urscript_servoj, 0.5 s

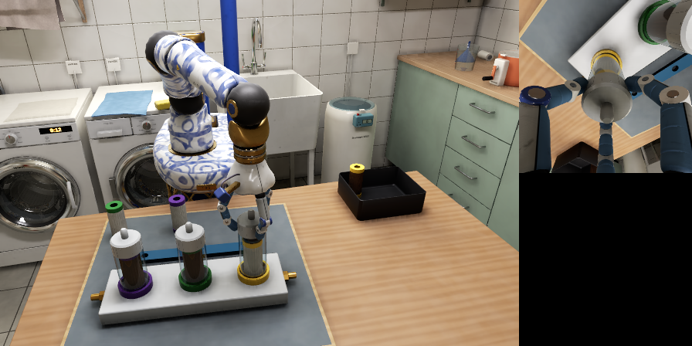R joints 9 52 46 63 -35 78 -168, 627 133 1040, 0 0 -100, -94 -34 0, 51, tips 0 -32 146, 30 17 146, -29 18 146. Torso joints 582. Base. Camera 1278 70 1507, -88 11 -47, 13 99 -2
servoj([0.1556, 0.9017, 0.7943, 1.1037, -0.6152, 1.3554, -2.9352])
rq_move(164)
set_thumb([0.000, -0.032, 0.146])
set_index([0.030, 0.017, 0.146])
set_middle([-0.029, 0.018, 0.146])
set_torso([0.582])
set_base([0.000, 0.000, 0.0000])

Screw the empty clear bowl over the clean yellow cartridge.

servoj([0.1585, 0.9076, 0.7901, 1.1204, -0.6198, 1.3350, -2.9304])
rq_move(190)
set_thumb([0.000, -0.012, 0.139])
set_index([0.004, 0.003, 0.136])
set_middle([-0.005, 0.004, 0.135])
set_base([0.000, 0.000, -0.0002])
